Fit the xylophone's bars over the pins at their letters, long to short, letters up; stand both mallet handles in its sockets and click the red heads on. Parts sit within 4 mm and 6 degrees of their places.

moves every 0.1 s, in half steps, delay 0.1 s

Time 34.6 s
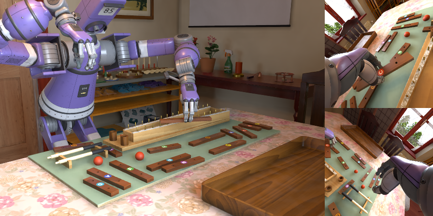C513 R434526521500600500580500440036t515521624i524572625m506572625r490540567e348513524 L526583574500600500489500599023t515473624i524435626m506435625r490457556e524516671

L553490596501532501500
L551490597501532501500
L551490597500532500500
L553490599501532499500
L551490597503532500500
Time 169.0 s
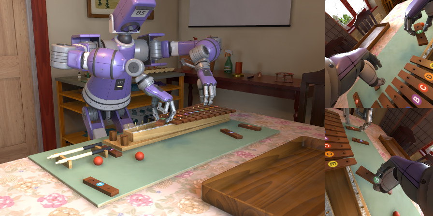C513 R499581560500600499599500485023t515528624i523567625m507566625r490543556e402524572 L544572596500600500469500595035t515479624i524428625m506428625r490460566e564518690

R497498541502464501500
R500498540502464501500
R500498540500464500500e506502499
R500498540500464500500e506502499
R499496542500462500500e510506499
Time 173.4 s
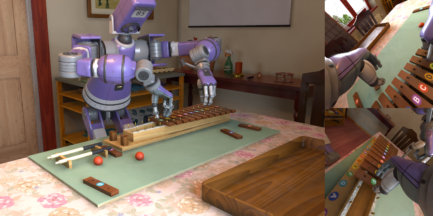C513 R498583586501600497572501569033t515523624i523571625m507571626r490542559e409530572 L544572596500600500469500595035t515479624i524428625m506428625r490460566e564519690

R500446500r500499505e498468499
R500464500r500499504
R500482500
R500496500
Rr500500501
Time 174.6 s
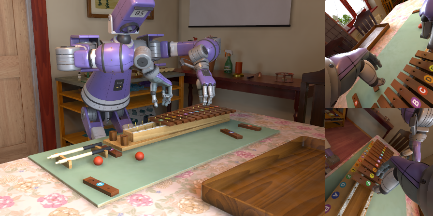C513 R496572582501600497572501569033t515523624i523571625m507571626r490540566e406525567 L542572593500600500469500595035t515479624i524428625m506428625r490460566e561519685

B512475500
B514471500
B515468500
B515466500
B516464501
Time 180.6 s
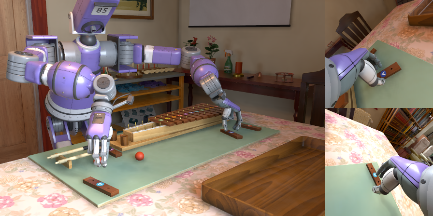C513 R455591475500600501487501401035t515521624i523572625m507572626r490540566e388529518 L572600590500600500410500456035t515478624i524428625m506428625r490460566e531530649

R495512471500536500500
R495510471497536501500
R496512473497538501500
R498516474500538500500
R499518480500534500500
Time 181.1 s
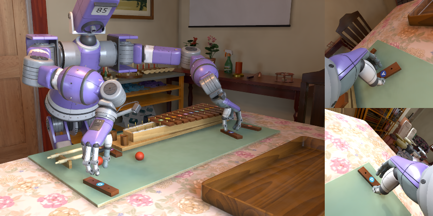C513 R454595468500600501453500412035t515521624i523572625m507572626r490540566e400533522 L572600590500600500410500456035t515478624i524428625m506428625r490460566e531530649

R499520487497530501500
R497520493497522501500
R499518497500514500500
R500510500500506500500
hold
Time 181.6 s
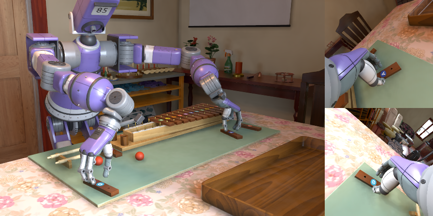C513 R454600465500600501435500424035t515521624i523572625m507572626r490540566e409537527 L572600590500600500410500456035t515478624i524428625m506428625r490460566e531530649

R500500500
hold
hold
R501510498
R503518499
R503520499500502500500
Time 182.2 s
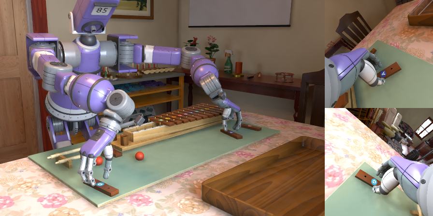C513 R454601465500600500435500424035t515521624i523572625m507572626r490540566e410538528 L572600590500600500410500456035t515478624i524428625m506428625r490460566e531530649

R500516500t500503500i500497500m500496500
R500510500t500506500i500495500m500494500
Ri500495500m500494500
Rt500505500i500495500m500494500
R500500500t500499500i500495500m500499500
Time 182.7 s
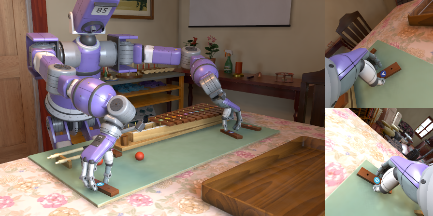C513 R454604465500600500434500425026t515526625i523567625m507567626r490540566e412540529 L572600590500600500410500456035t515478624i524428625m506428625r490460566e531530649

Rt500502500i500499500m499498499
Rt500507498i500499499m499497498r500500499
R500498500t501512497i500497499m500495498r500500497
R500484500500496500500t501514497i499495499m500494498
R500468500500492500500t501512497r500500497
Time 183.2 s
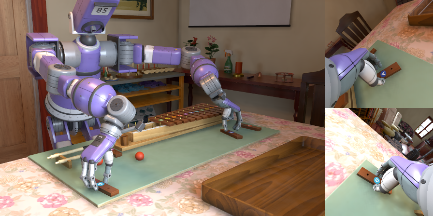C513 R454604465500600500434500425024t515527624i524566625m506566625r490540564e411539528 L572600590500600500410500456035t515478624i524428625m506428625r490460566e531530649

R506458506500482500500i499494498r500500497e460466476
R509456515500472500500r500500497
R514464530500466500500m500493498r500500497
R521474540500462500500
R525484545502462501500r500501497
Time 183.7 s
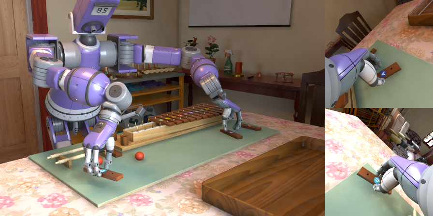C513 R457594470500600499453499411023t515527624i523565625m507565626r490540559e399531522 L572600590500600500410500456035t515478624i524428625m506428625r490460566e531530649

R528490549502462501500
R529494550501462498500
R529494548501462498500t500512497r500501499e483486493
R529494548500462500500
R528494549502462501500
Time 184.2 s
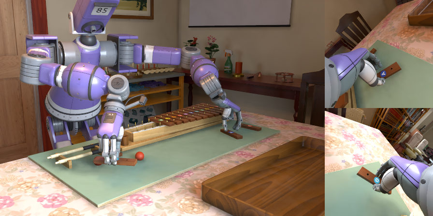C513 R464591482500600499488499401023t515527624i523565625m507565626r490542557e393528520 L572600590500600500410500456035t515478624i524428625m506428625r490460566e531530649

R528494549503464499500r499502499
R527492546501464498500
R526492548500462500500
R526494551500462500500e494490498
R526494551500462500500e498490499
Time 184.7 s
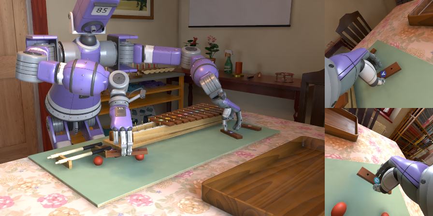C513 R472589496500600500523500403023t515527624i523565625m507565626r489544555e391527519 L572600590500600500410500456035t515478624i524428625m506428625r490460566e531530649

R526494551500462500500e494492498
R523494549501464498500e494496498
R522492550503462499500e496496499
R521492552502462501500e496494499
R519494551500464500500e500496500
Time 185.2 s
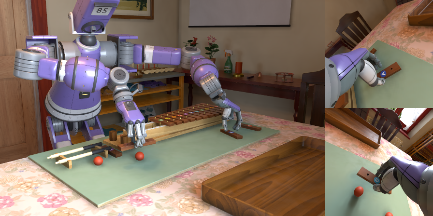C513 R478587510500600500556500417023t515527624i523565625m507565626r489544555e390525519 L572600589500600500410500456035t515478624i524428625m506428625r490460566e531530649

R519494551500462500500e500496500
R518494553500462500500e500496500
R517494554501464498500e500496500
R515494553501462498500
R515494553502462501500
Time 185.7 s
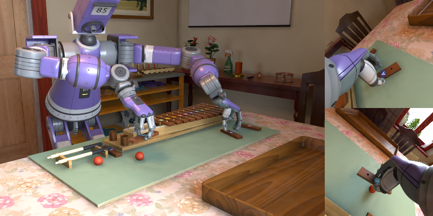C513 R483586524500600500581499442023t515527624i523565625m507565626r489544555e391524519 L572600590500600500410500456035t515478624i524428625m506428625r490460566e531530649

R514494555502462501500
R511492555500462500500
R511492555500462500500
R510494554500464500500e512490503
R509494556501462498500e512490503
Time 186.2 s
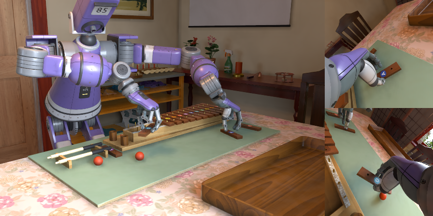C513 R487584539500600500597500474023t515527624i523565625m507565626r489544555e393523520 L572600590500600500410500456035t515478624i524428625m506428625r490460566e531530649

R508492553501462498500
R507494555502464501500
R507494555502464501500
R506494557500462500500
R506494557500462500500
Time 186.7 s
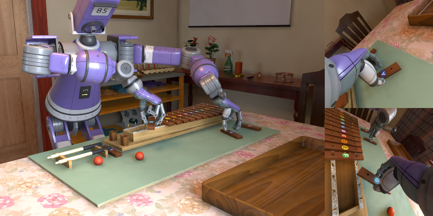C513 R489582554500600500600500509023t515527624i523565625m507565626r489544555e398522521 L572600590500600500410500456035t515478624i524428625m506428625r490460566e531530649

R506492557500462500500
R506494557500462500500e527496510
R506494557502462501500
R507494555502462501500
R505496554500462500500
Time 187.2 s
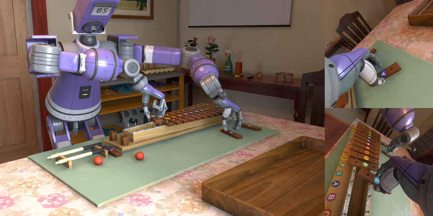C513 R490581570500600500590500544023t515527624i523565625m507565626r489544555e405522524 L572600590500600500410500456035t515478624i524428625m506428625r490460566e531530649

R506502549500466500500
R504510541500468500500
R502518526501476498500
R501522510501486498500
R500516500500494500500
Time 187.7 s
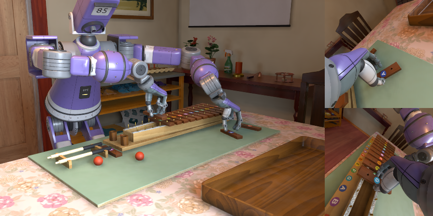C513 R491583580500600500574500567023t515527624i523565625m507565626r489544555e411528527 L572600590500600500410500456035t515478624i524428625m506428625r490460566e531530649

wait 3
R500500500
hold
hold
R498502499500498500500
R496504499500496500500
R496506499500496500500
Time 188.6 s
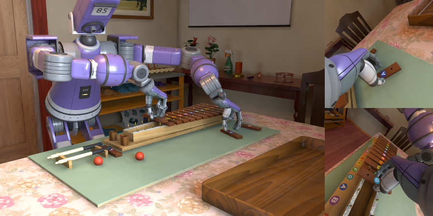C513 R491585580500600500572500569023t515527624i523565625m507565626r489544555e410529527 L572600590500600500410500456035t515478624i524428625m506428625r490460566e531530649

R498508499
R500510500
R500512500e502500501
R500510500
R501504498
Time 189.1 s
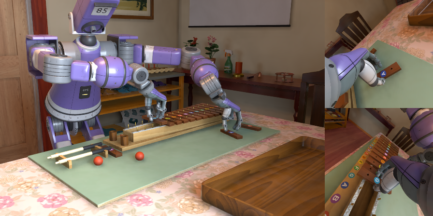C513 R491587580500600500571500570023t515527624i523565625m507565626r489544555e411530527 L572600590500600500410500456035t515478624i524428625m506428625r490460566e531530649

R500502500
hold
hold
R500500500t501508498i500497499m499496498
R500502500t500502500i500499500m500499500
Rt500499500i500501500m500501500
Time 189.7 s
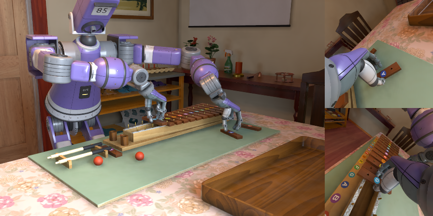C513 R491588580500600500571500570024t515526624i524566625m506566626r489544555e410530527 L572600590500600500410500456035t515478624i524428625m506428625r490460566e531530649

Rt500499500i500501500m500502500
Rt500499500i500502500m500502500
Rt500498500i500503500m500503500
Rt500497500i500503500m500504500
Rt500498500
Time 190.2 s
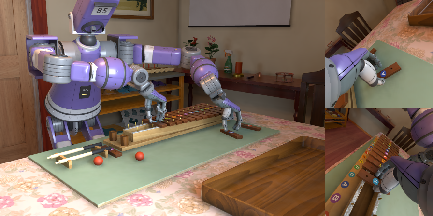C513 R491588580500600500572500570030t515523625i524569625m507568625r489544555e410530527 L572600590500600500410500456035t515478624i524428625m506428625r490460566e531530649

Rm501504501 L500502500
L500510500
Ri500502500 L498518499
Rm500503501 L498520499
L501516498t500497500i500503500m500503500
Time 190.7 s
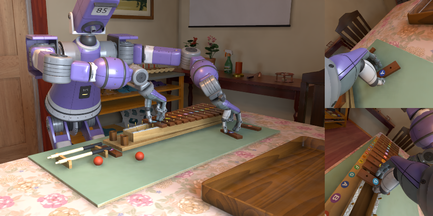C513 R491588580500600500572500570032t515522625i523570625m507570625r489544555e410530527 L572603589500600500410500456035t515478624i524428625m506428625r490460566e531531648

Rm500504501 L501510498t500495500i500505500m500505500
Lt500495500i500505500m500505500
Lt500496500i500505500m500505500
Lt500496500i500505500m500505500
Lt500498499i500501499m500501499
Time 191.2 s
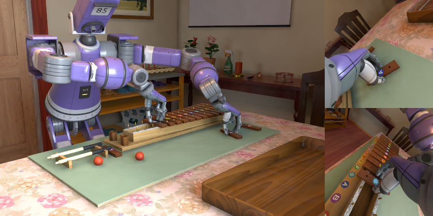C513 R491588580500600500572500570032t515522625i523570625m507570625r489544555e410530527 L572604589500600500410500456025t515474625i524434626m506434626r490460566e531532648

Lt501492498i499502499m500502498r500499499
R502498501t500499500i500503501m500507501r500499502 L500500500t501488497i499504499m500504498r500500497
R500482500i500504501r501498505 L500486500499502502500t501488497i499505499
R499462497500504500500i500504501r501497506 L500470500499506502500i499506498m500506498r500500497e501482513
R493446486500518500500i500501500m499499500r500498507 L496462499500518500500r500500497
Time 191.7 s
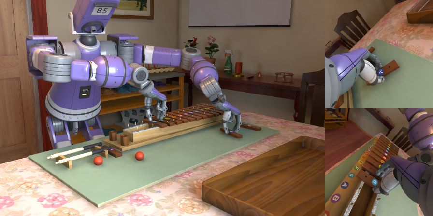C513 R491584580500600500572500569038t515522625i523573626m507577626r490541560e410528526 L572601589499600500409499458023t515472624i524434625m506434625r490460563e531530649

R482440469500530500500i500499500m499496499r500499505 L491460496501528498500r500500497
R471448450500536500500e448452478 L481464490500534500500r500500497
R463462433500538500500r500500502e436458477 L471470486500538500500
R459472428502538501500e426466478 L465480484500538500500r500499497
R458474425502538501500 L463488480500536500500
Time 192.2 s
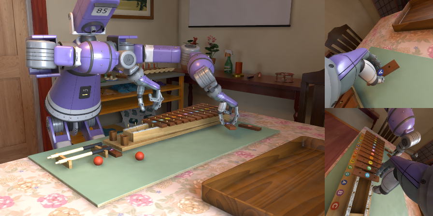C513 R483571566501600500591499542036t515521625i523573626m506573625r490540566e395516521 L566592586500600500401500488023t515473624i523434625m506434625r490460558e531527657

R458476425499540502500 L460494481499536502500
R458476425499538502500 L458494480499536502500r500499499
R458474425500538500500 L458492480500538500500
R458474425500538500500 L458492480500538500500
R457476427499538502500e440480501 L460494481500536500500r500499499
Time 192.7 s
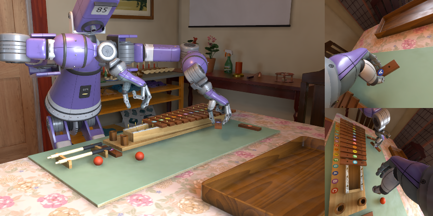C513 R471565545500600500600499507036t515521625i523573626m506573625r490540566e376512518 L555590581500600500403500523023t515473624i523434625m506434625r490458556e530526661

R459476428499538502500e443480503 L462494482499536502500
R460474426499538502500e449486505 L460492481499538502500
R460474426500538500500e455488506 L460492481500536500500
R458476425500538500500 L458494484500536500500
R459476428500538500500 L458492484500536500500
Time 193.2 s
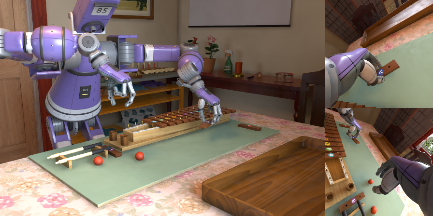C513 R460558525500600500596500471036t515521625i523573626m506573625r490540566e362509519 L544589576500600500417500555023t515473624i523434625m506434625r490457555e530526664

R459476428499538502500 L458494487500536500500
R461474429499538502500 L458494487499536502500
R461476431500536500500 L457494489499538502500
R465478436500532500500e476490508 L457492489500538500500
R474484452499524502500e488488507 L456492490500536500500e498492503
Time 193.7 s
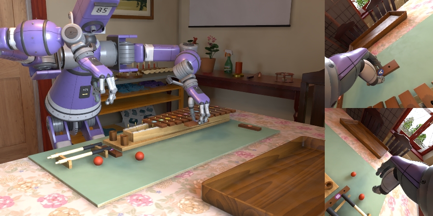C513 R449551506501600501580500440036t515521625i523573626m506573625r490540566e354507521 L532587572500600500441500581023t515473624i523434625m506434625r490457555e529526666

R483490467499516502500 L456492490499536502500
R493496486500508500500 L457494493499536502500
L456494495500538500500
L454494496500538500500
L453492498502536501500
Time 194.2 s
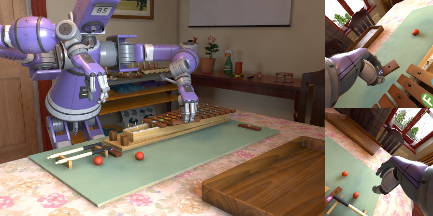C513 R447550501500600501575500434036t515521625i523573626m506573625r490540566e353506522 L520585571501600500472500596023t515473624i523434625m506434625r490457555e529525667

L455492499502536501500
L455492499499538502500
L457494500499538502500
L456494502500536500500
L455494504500536500500
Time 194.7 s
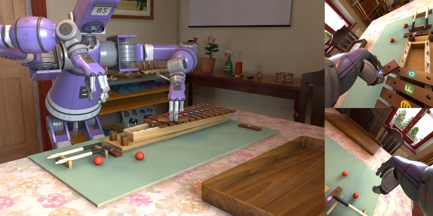C513 R447550502500600501575500434036t515521625i523573626m506573625r490540566e353506522 L507583571500600500507500600023t515473624i523434625m506434625r490457555e530525666

L456492505500536500500e503488492
L456492505500536500500
L456494505500536500500
L455494504501538503500
L456492502501538503500
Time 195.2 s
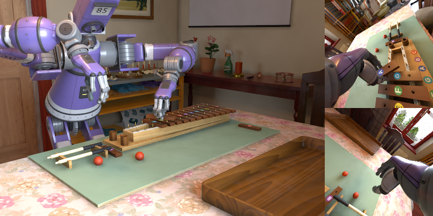C513 R447550502500600501575500434036t515521625i523573626m506573625r490540566e353506522 L495581572500600500541500591023t515473624i523434625m506434625r490457555e530523663

L456494502500536500500
L456496505500536500500
L461504505500536500500
L469512504500532500500
L481518500500522500500
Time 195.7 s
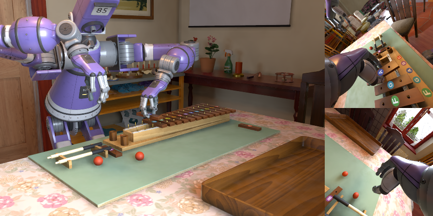C513 R447550502500600501575500434036t515521625i523573626m506573625r490540566e353506522 L484581573500600500568500573023t515473624i523434625m506434625r490457555e531523656

L493520500502514501500
L499514502t500489497i500505499
L500506500
hold
hold
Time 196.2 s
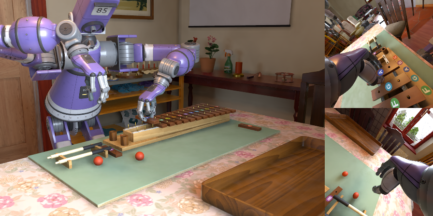C513 R447550502500600501575500434036t515521625i523573626m506573625r490540566e353506522 L483584573500600500573500569023t514473624i524434625m507434625r490457555e531524654

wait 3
L502502501
L502504504500502500500
L504506505
L502510504
L500512500
L498510499
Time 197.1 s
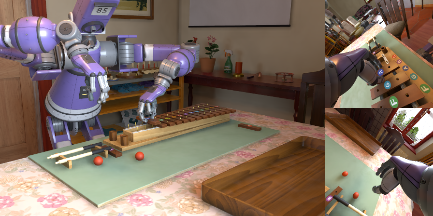C513 R447550502500600501575500434036t515521625i523573626m506573625r490540566e353506522 L484586574500600500573500568023t515473624i524434625m507434625r490457555e531525655

L500510500
hold
hold
Lt501490498
L500500500t500495499i500502499m500503499
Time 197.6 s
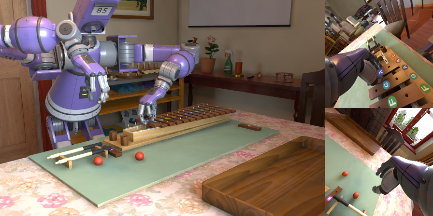C513 R447550501500600501575500434036t515521625i523573626m506573625r490540566e353506522 L484588573500600500573500568023t515472624i524434625m507434625r490457555e531526655

L500502500t500501500i500499500m500499500
hold
Lt500502500i500498500m500499500
Lt500503500i500498500m500498500
Li500498500m500498500
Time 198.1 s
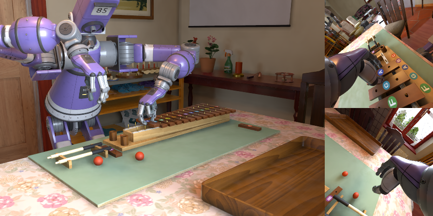C513 R447550501500600501575500434036t515521625i523573626m506573625r490540566e353506522 L484588573500600500573500568027t515473624i524432625m507432625r490457555e531526655

Lt500504500
hold
R498500499 L500498500
R488500492500502500500 L500484500t500504501i500501500m500501500
R477500485500504500500 L498468499t500504501e501480503
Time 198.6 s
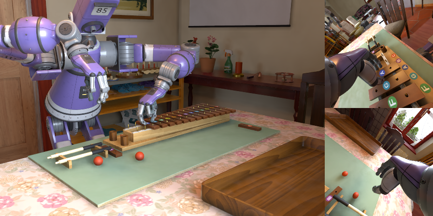C513 R446550501500600501575500434036t515521625i523573626m506573625r490540566e352507522 L484587573500600500573500568031t515476624i524430625m507430625r490457555e531526655

R462500475500508500500 L493456488t500501501i499500500m500500499r500501503
R448500466499510502500 L486452474t500499500m500499500r500502506
R447500465499510502500 L475474455500502500500i500499500r500503506
R452500468500510500500 L462496434r500501506
R464502474500508500500 L456510421r500500505
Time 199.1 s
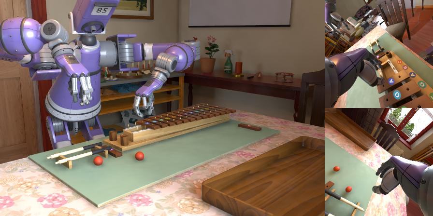C513 R434550493500600500569500428036t515521625i523573626m506573625r490540566e343510525 L479579564500600500574500568031t515477624i524430625m507430625r490460562e531521644

R476502482500506500500 L453516414e484498394
R487500491e489496505 L452518413e477498394
L451516415498502499500e471502402
L452516416e465508408
L456518418e462514415
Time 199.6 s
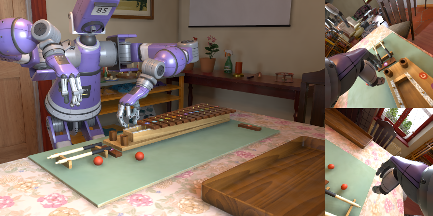C513 R430550490500600500567500426036t515521625i523573626m506573625r490540566e340509526 L466583541500600501575499567031t515476624i524430625m507430625r490460566e525522616

L458520425e460514423
L467524440e465514441
L481526464
L493530486
L499518497
